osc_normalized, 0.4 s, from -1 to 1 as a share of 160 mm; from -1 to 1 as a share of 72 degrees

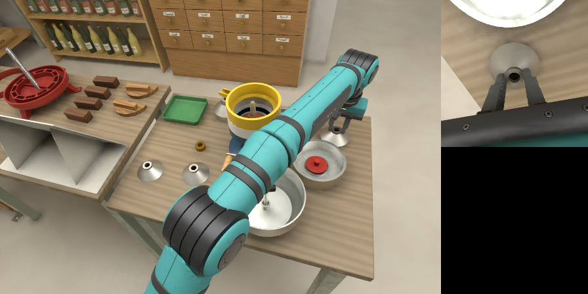R 901 -526 46, 0 0 -100, 26 97 0, 28. Camera 274 -343 721, 60 20 -78, 18 -98 -12

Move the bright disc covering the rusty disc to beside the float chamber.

[-0.001, -0.001, -0.005, 0.000, 0.000, 0.000, 1.00]
